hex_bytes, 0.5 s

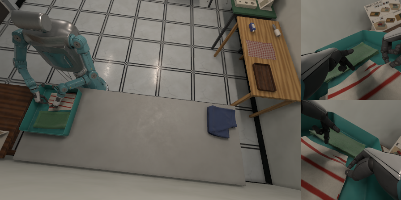R -943 1351 519, 28 96 -1, -10 2 -100, 0, tips 16 39 123, 17 56 124, 6 45 63. L -822 1327 477, -42 91 -4, 15 12 98, 0, tips 52 -87 90, 16 -54 126, 6 -44 75. Base. Camera 2195, 6 92 38, 100 -6 0

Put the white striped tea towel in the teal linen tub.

8447B27868067E37E5FFF800800800800800800800800800800800800800800800FFF8008008007F4803807800800800800800800
